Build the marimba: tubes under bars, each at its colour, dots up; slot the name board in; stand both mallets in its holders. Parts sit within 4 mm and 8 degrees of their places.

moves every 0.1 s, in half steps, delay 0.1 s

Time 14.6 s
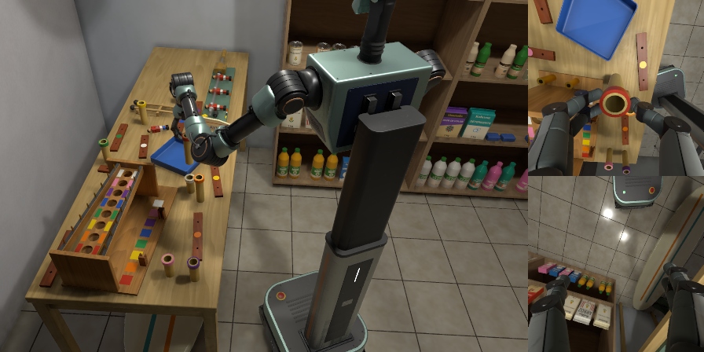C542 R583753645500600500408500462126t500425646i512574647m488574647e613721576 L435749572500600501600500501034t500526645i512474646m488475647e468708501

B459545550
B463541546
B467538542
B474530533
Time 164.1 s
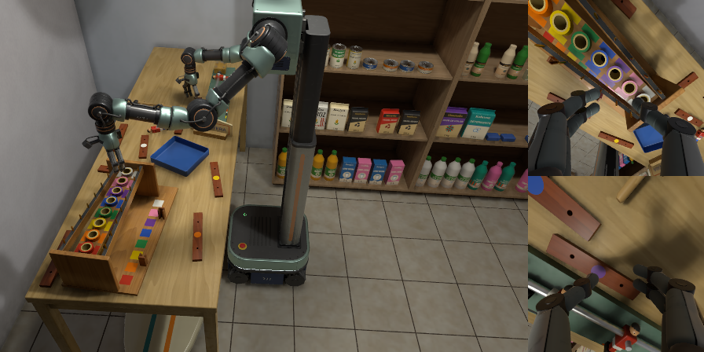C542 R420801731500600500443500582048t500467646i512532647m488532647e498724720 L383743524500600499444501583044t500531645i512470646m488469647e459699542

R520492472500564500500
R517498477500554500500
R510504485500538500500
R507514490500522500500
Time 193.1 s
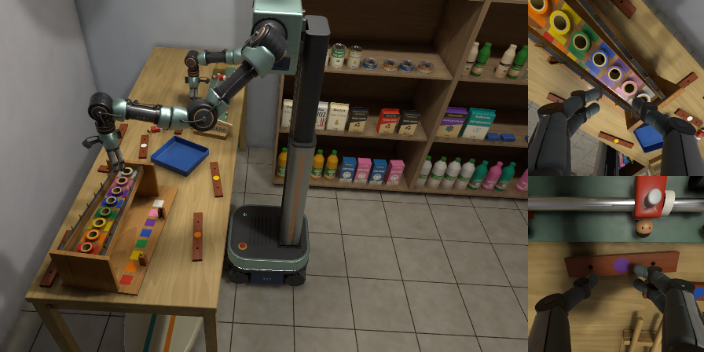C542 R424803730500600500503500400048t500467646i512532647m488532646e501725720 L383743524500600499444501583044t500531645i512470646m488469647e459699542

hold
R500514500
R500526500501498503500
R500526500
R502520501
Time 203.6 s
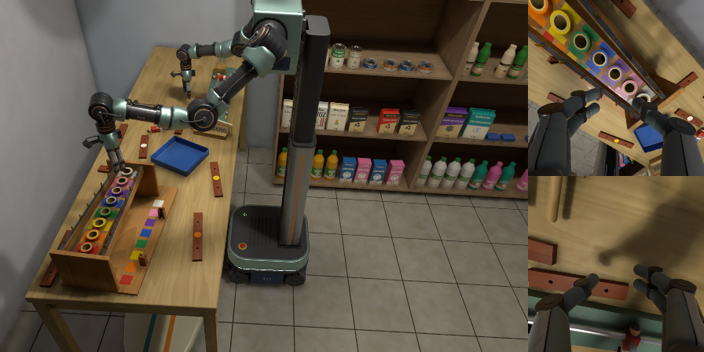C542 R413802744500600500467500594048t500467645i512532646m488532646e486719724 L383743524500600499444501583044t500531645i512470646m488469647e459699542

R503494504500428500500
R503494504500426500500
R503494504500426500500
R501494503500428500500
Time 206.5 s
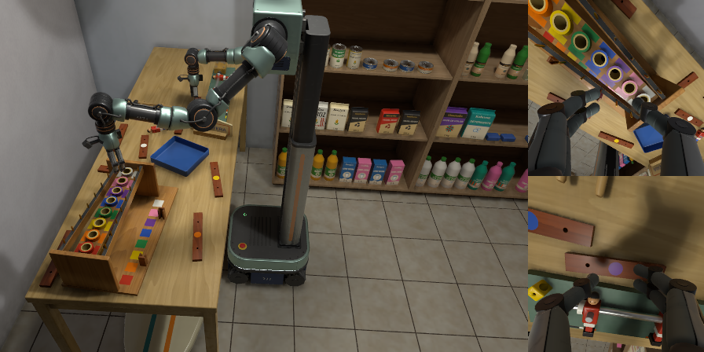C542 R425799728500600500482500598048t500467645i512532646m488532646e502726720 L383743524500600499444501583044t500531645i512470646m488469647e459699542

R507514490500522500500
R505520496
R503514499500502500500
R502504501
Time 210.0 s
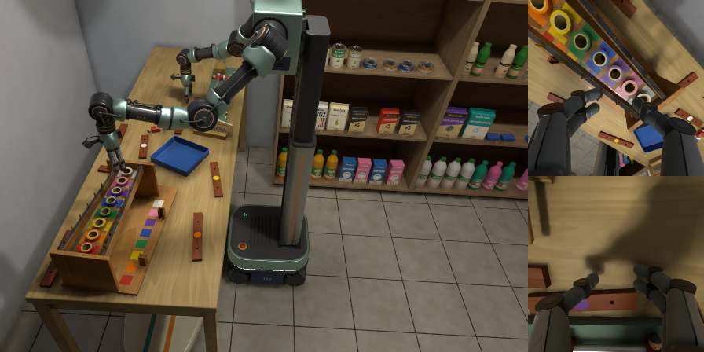C542 R412809744500600499497500600048t500467645i512532646m488532646e482718723 L383743524500600499444501583044t500531645i512470646m488469647e459699542

R504468502500488500500
R505474503500476500500
R505484503500458500500
R501492503500442500500
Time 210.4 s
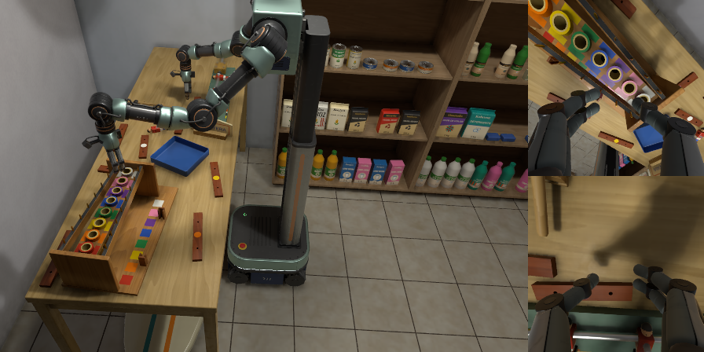C542 R412803744500600500487500599048t500467645i512532646m488532647e486719724 L383743524500600499444501583044t500531645i512470646m488469647e459699542

R501496503500432500500
R501494503500428500500
R503492504500428500500
R503494504500428500500
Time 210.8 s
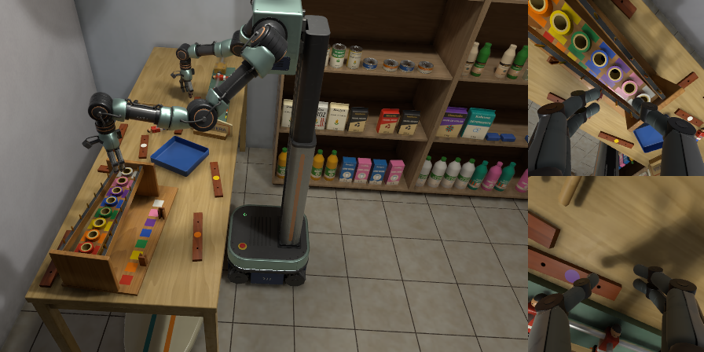C542 R412801745500600500443500582048t500467645i512532646m488532647e486718725 L383743524500600499444501583044t500531645i512470646m488469647e459699542

R503494504500426500500
R503494504500426500500
R503494504500428500500
R503496504500434500500
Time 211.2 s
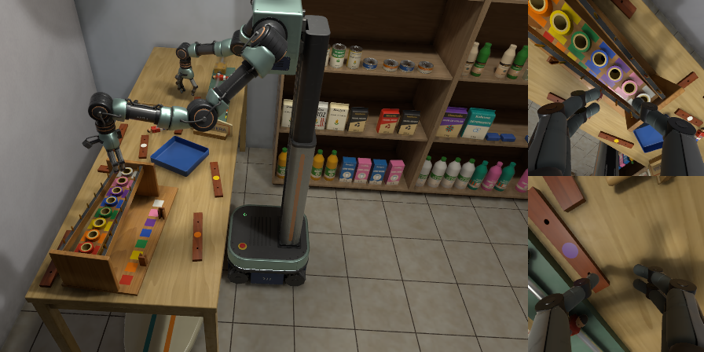C542 R412800745500600500409500540048t500467645i512532646m488532647e486718725 L383743524500600499444501583044t500531645i512470646m488469647e459699542

R503498504500448500500
R501502503500460500500
R501512503499476502500
R500520500
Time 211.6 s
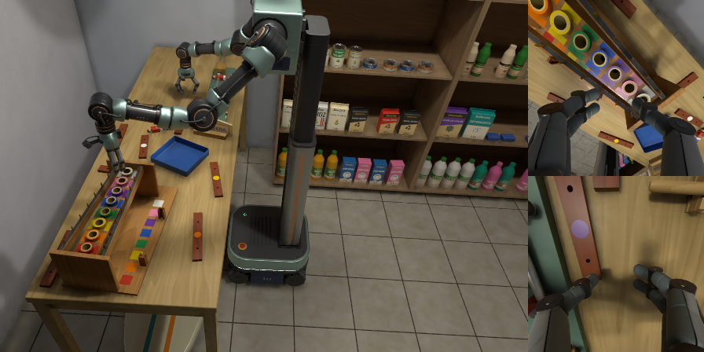C542 R412801746501600500400501501048t500467645i512532646m488532647e485718726 L383743524500600499444501583044t500531645i512470646m488469647e459699542

R502514501
hold
R503498499
hold
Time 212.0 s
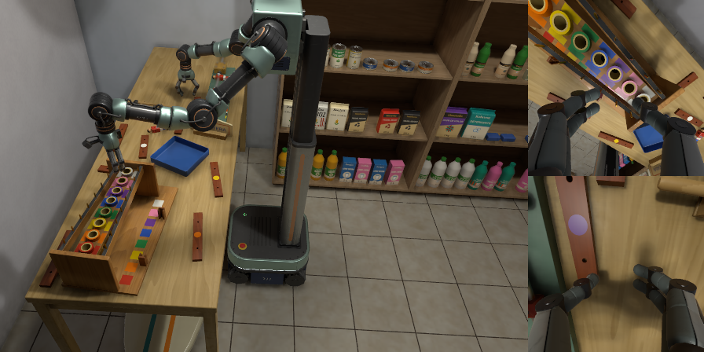C542 R412804746500600500400500497048t500467645i512532646m488532647e484717725 L383743524500600499444501583044t500531645i512470646m488469647e459699542

hold
R507496495501512498500
R510494490501526498500
R515492481500542500500
R519490474500558500500
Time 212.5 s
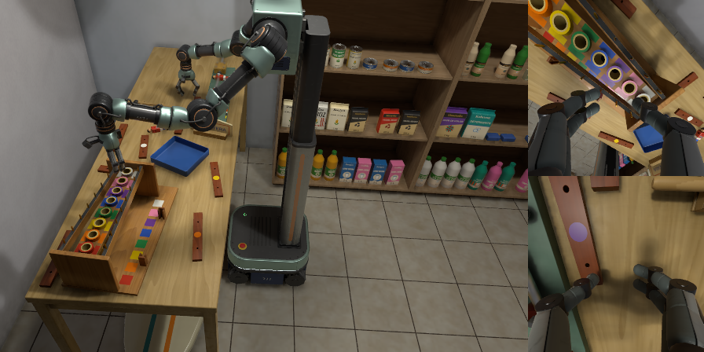C542 R413803745501600500400501510048t500467645i512532646m488532647e485718725 L383743524500600499444501583044t500531645i512470646m488469647e459699542

R524490468500568500500
R524492468502572501500
R524492468501572498500
R524492468500572500500
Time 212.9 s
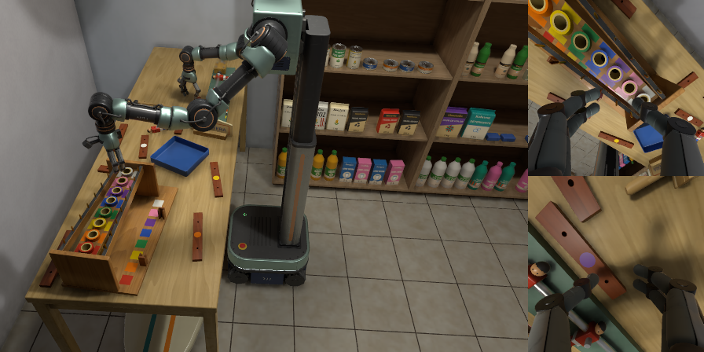C542 R418802738500600500418500557048t500467645i512532646m488532647e492722723 L383743524500600499444501583044t500531645i512470646m488469647e459699542

R525494466500574500500
R524494468500572500500
R522492471502570501500
R521492473502566501500
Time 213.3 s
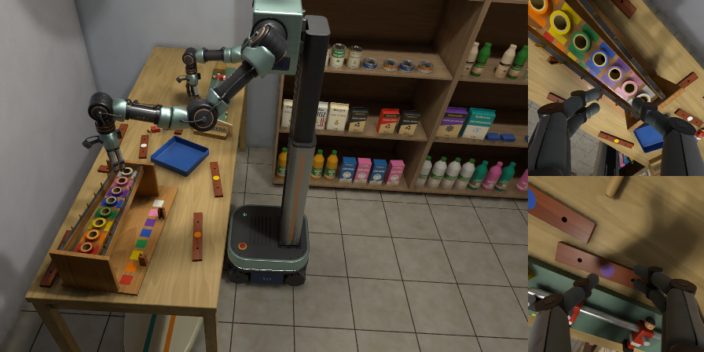C542 R422800731501600500460500591048t500467645i512532646m488532647e499725721 L383743524500600499444501583044t500531645i512470646m488469647e459699542

R518498475500554500500
R514504482500540500500
R507514490499522502500
R502520496499508502500
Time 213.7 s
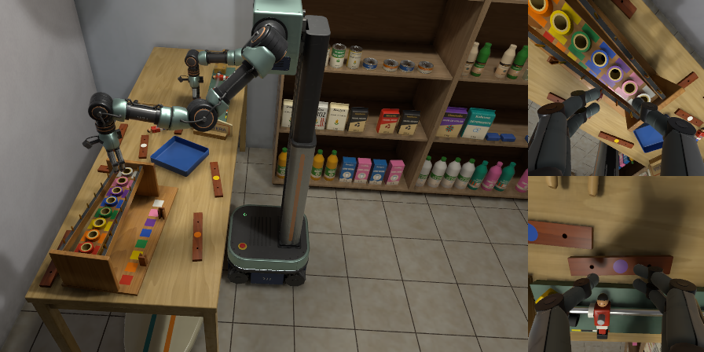C542 R425801726500600501495499600048t500467645i512532646m488532647e503726718 L383743524500600499444501583044t500531645i512470646m488469647e459699542

R503514499500502500500
hold
hold
R502498501
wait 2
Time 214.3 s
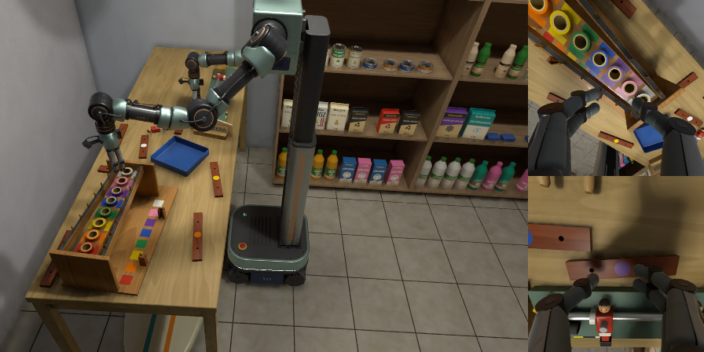C542 R425803726500600501496499600048t500467645i512532646m488532647e503727717 L383743524500600499444501583044t500531645i512470646m488469647e459699542

hold
R502514501
R500526500
R500526500497500501500
R502518501
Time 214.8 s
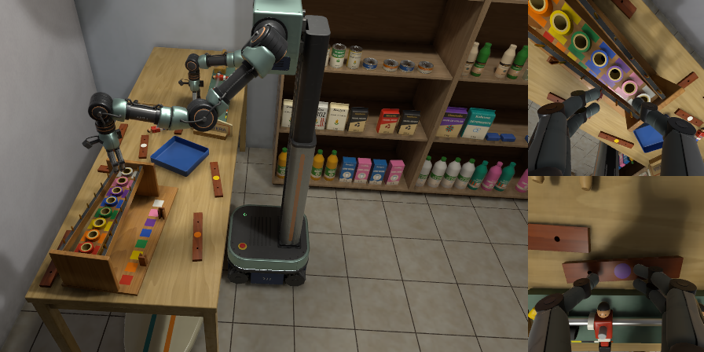C542 R425806726500600501496499600048t500467645i512532646m488532647e502727716 L383743524500600499444501583044t500531645i512470646m488469647e459699542

hold
R503504499
R502504501500500500500
hold
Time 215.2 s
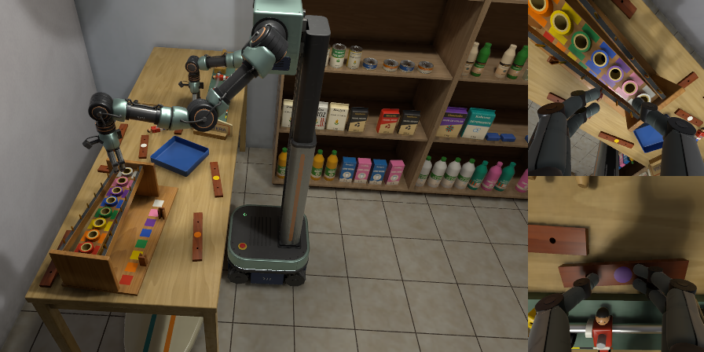C542 R425808726500600500496500600048t500467645i512532646m488531646e501726716 L383743524500600499444501583044t500531645i512470646m488469647e459699542

hold
hold
R501504512
R499502527i500500501m500501501
R497502539
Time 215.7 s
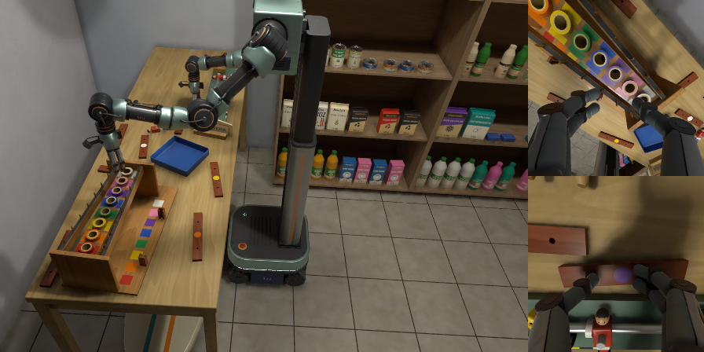C542 R425808726500600500496500600047t500467645i512532646m488530646e500726716 L383743524500600499444501583044t500531645i512470646m488469647e459699542

R494502545m500503501
R496502546m500504501
R495502543m500505501
R488502539i500504501
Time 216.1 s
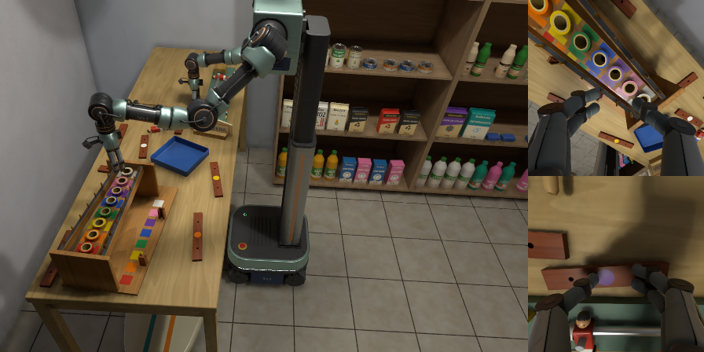C542 R424808734500600500496500600045t500467645i512530646m488529646e498724721 L383743524500600499444501583044t500531645i512470646m488469647e459699542

R482502529m500505501
R478502516i500504501m500506501
R480502508i500504501
R487502502
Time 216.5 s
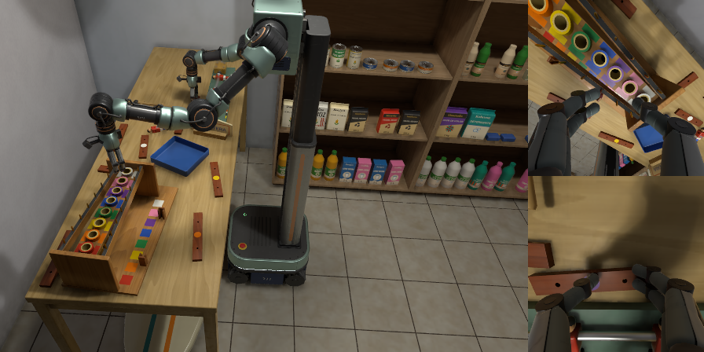C542 R420808740500600500497500600047t500467645i512531647m488531647e492722723 L383743524500600499444501583044t500531645i512470646m488469647e459699542

Ri500501500
Ri500499499
hold
R503498499
R503484499m500501500
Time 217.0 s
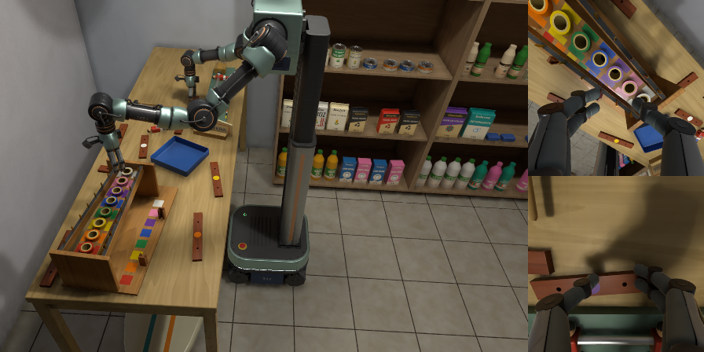C542 R418808741500600501497499600049t500467645i512532647m488534647e490721723 L383743524500600499444501583044t500531645i512470646m488469647e459699542

R503468499
R504468502500488500500m500497499
R505476503500474500500
R505486503498456499500
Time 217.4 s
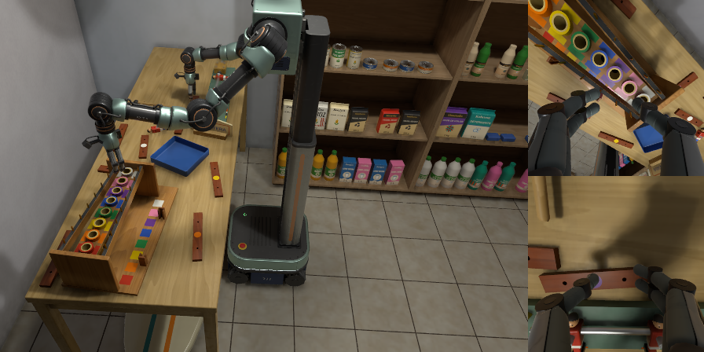C542 R418804741500600500493500600049t500467645i512532646m488535647e493722724 L383743524500600499444501583044t500531645i512470646m488469647e459699542

R504494502498442499500
R501496503499432502500
R501496503499428502500
R503494504500426500500
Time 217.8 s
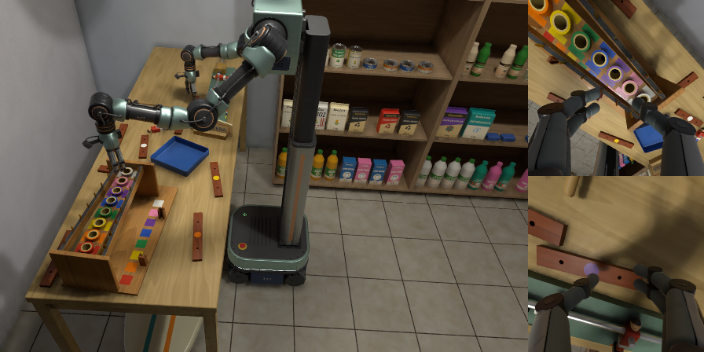C542 R418802741500600500455500589048t500467645i512532646m488533646e493721725 L383743524500600499444501583044t500531645i512470646m488469647e459699542

R502494505500428500500
R502494505499426502500
R502496505499428502500
R503496504500432500500
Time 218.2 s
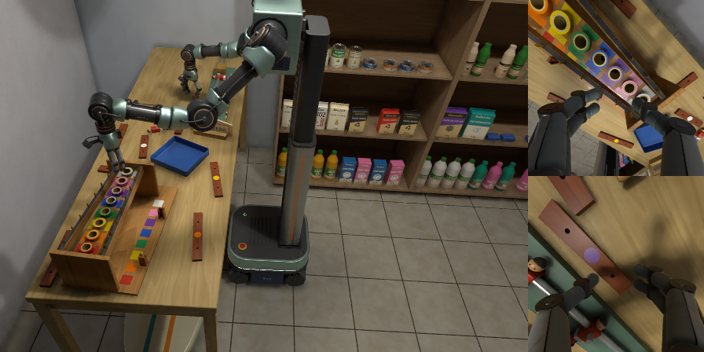C542 R418801742500600499414500551048t500467645i512532646m488533646e494721726 L383743524500600499444501583044t500531645i512470646m488469647e459699542

R501496503500434500500
R501498503500448500500
R501504503500462500500
R502514501499478502500
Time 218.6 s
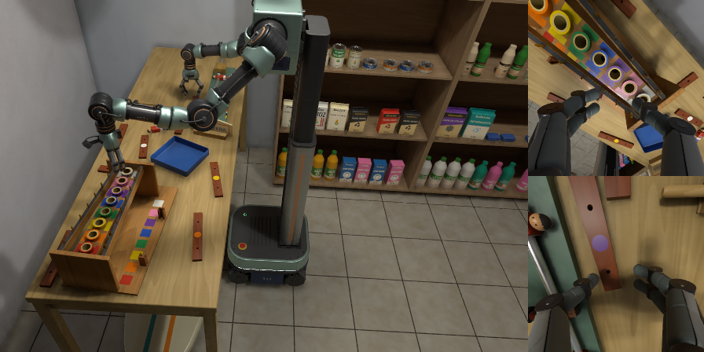C542 R418801743500600499401500511048t500467645i512532646m488533646e493721726 L383743524500600499444501583044t500531645i512470646m488469647e459699542

R503520499499490502500
R503512499
hold
R500498500
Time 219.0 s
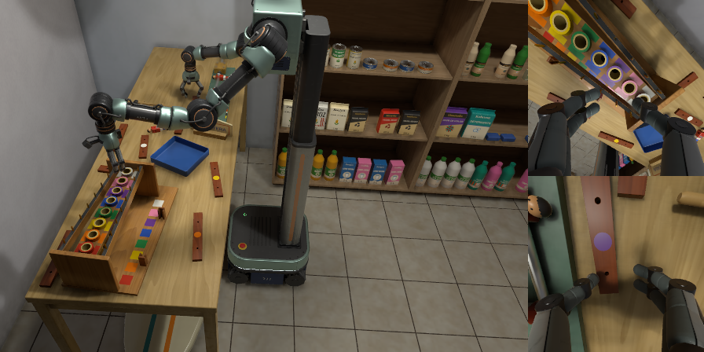C542 R418804743500600499400500496048t500467645i512532646m488533646e492721725 L383743524500600499444501583044t500531645i512470646m488469647e459699542

hold
hold
hold
L518500505500512500500t500502500i500498500m500499500
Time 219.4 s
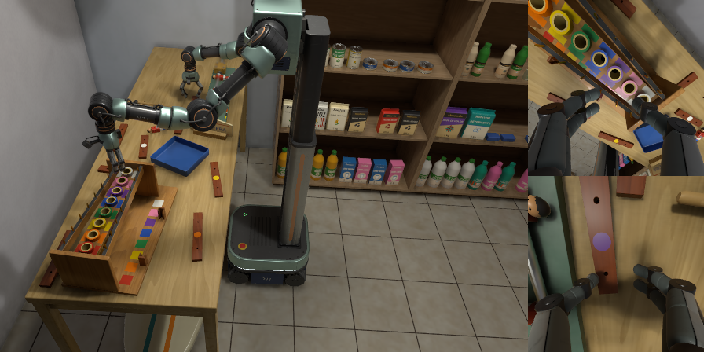C542 R418804743500600499400500496048t500467645i512532646m488533646e492721725 L383743524500600499444501583044t500531645i512470646m488469647e459699542

L536504508502526501500
R504498500 L560508511503544504500
L579512513502562505500
L594516516502572505500
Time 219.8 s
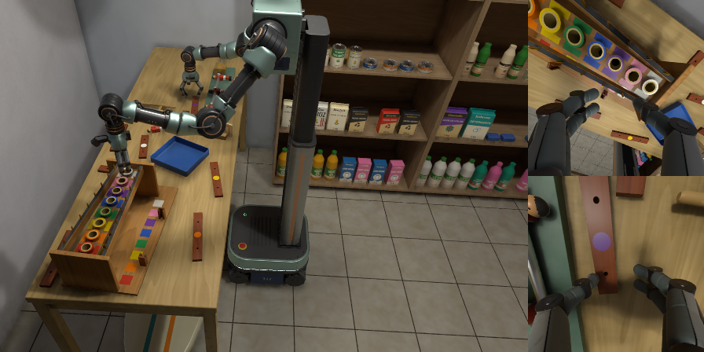C542 R418804743500600499400500496048t500467645i512532646m488533646e492721725 L392744527498600500466499594047t500533645i512468646m488469647e467704539

L594514519502572505500
L596516519500576504500
R499498497 L593516520500576504500
R497494480501500498500 L591514521499574502500
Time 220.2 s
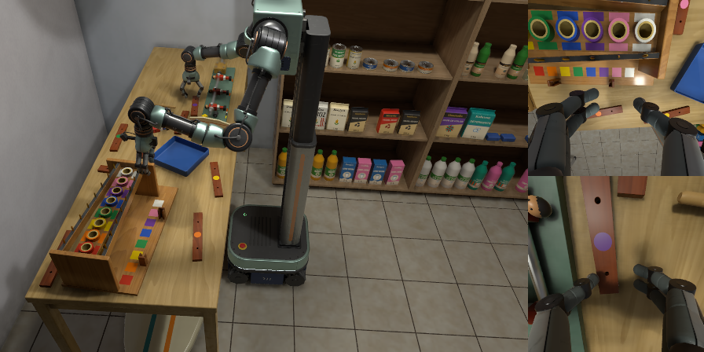C542 R418804743500600499400500496048t500467645i512532646m488533646e492721725 L412748530495600501522500598047t500533645i512468646m488469647e489710527

R495488459501502498500 L591514521497574501500
R490488425501504498500 L589514520497574501500
R487490396501506498500 L590514518498574499500
R486492377500506500500 L589512520496574498500
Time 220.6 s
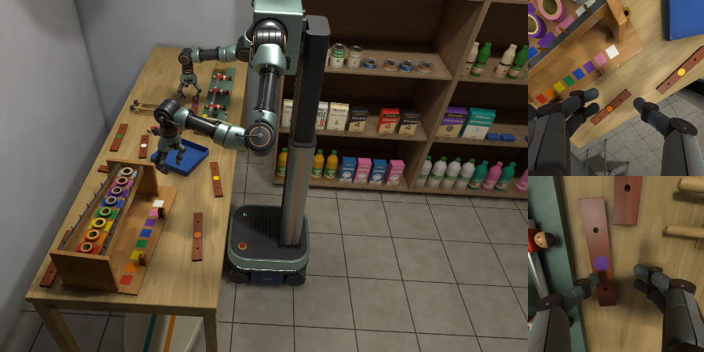C542 R417803734501600499400501498048t500467645i512532646m488533646e492723720 L429751535494600502565503576047t500533645i512468646m488469647e509702514

R484492372500508500500 L584512520496572495500
R487492375502510501500 L575510522497566494500
R486492386502510501500 L560508519498554495500
R491498411502506501500 L543504514499536497500
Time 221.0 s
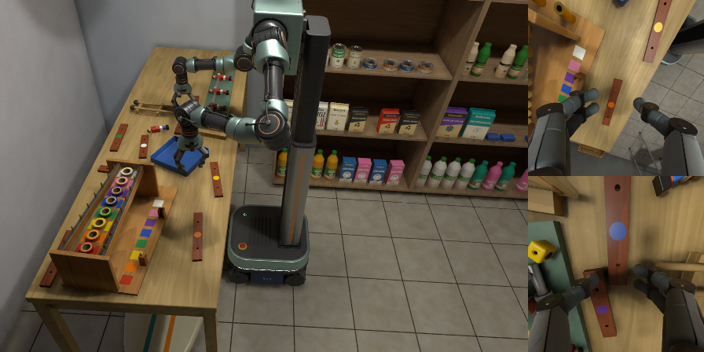C542 R413801704501600500400501505048t500467645i512532646m488533646e491726702 L448754540498600500596502527047t500533645i512468646m488469647e518684503

R491502432499504502500 L528502508499524497500
R496512464499504502500 L513500505
R499520488
R502516501 L504496502500500500500
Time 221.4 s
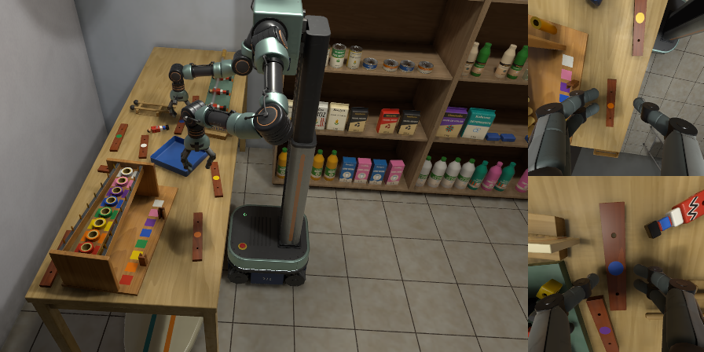C542 R411803691500600501400500508048t500467645i512532646m488533646e489726691 L453755541500600500599500512047t500533645i512468646m488469647e517675499

R504504502
hold
hold
R503516504498498499500
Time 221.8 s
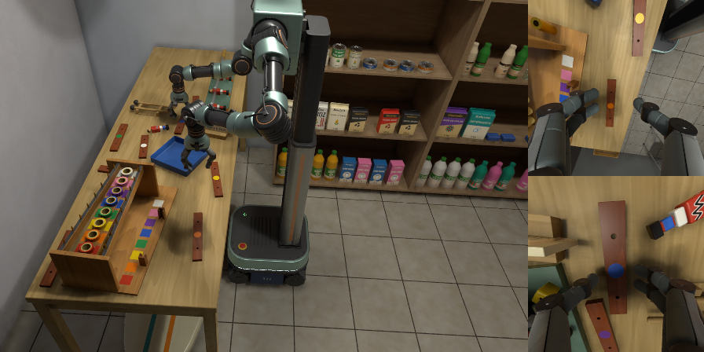C542 R411804691500600501400500508048t500467645i512532646m488533646e488726691 L453755541500600500599500511047t500533645i512468646m488469647e517674499

R503532504t500504500i500496500m500496500
R503534504t500505500i500495500
R501526503m500495500
R504516502t500505500i500495500m500496500
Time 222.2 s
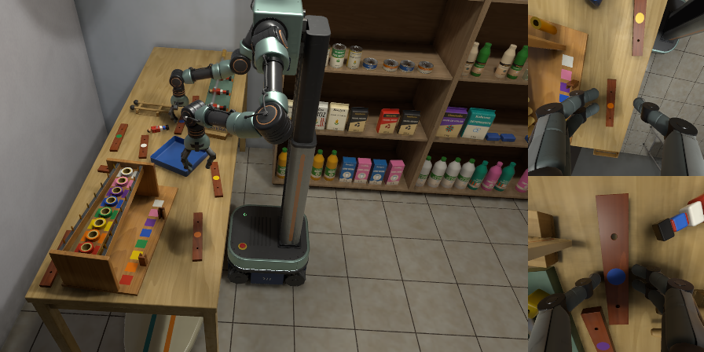C542 R411810691501600500400501507042t500471645i512529646m488530646e486725692 L453755541500600500599500512047t500533645i512468646m488469647e517674499

R502506501t500505500i500495500m500496500
Rt500505500m500496500
Rt500499500i500495500m500496500
Ri500500501m500499500
